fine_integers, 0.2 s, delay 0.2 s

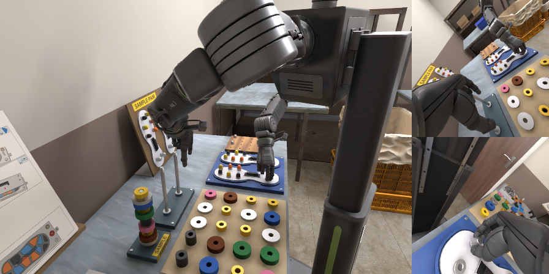R 166 16 43, 1 -1 -100, -55 83 -1, 12, tips 12 24 104, 20 48 105, 6 48 105, -8 34 51, -18 34 45. L 263 342 238, 0 0 -100, -54 84 0, 38, tips 13 -5 104, 12 -73 105, 5 -36 63, -9 -33 55, -18 -33 50. Base. Camera -195 779 572, 61 -69 -40, -76 -65 -3
16566,1624,4289,-9029,30061,-141,1199,1199,2385,10408,1980,4840,10490,560,4849,10495,-783,3352,5070,-1758,3355,4548,26340,34176,23759,8790,-30134,57,3766,1261,-460,10435,1238,-7349,10525,549,-3623,6265,-878,-3344,5524,-1832,-3260,4987,0,0,0

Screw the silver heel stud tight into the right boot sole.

16512,1541,4295,5234,30939,13,34,1456,3778,10074,1857,4148,10278,522,4073,10200,-881,3453,4807,-1758,3355,4348,26332,34144,23775,8788,-30137,39,3747,1222,-395,10428,1223,-7415,10527,550,-3625,6275,-883,-3343,5527,-1810,-3262,4998,2,0,0
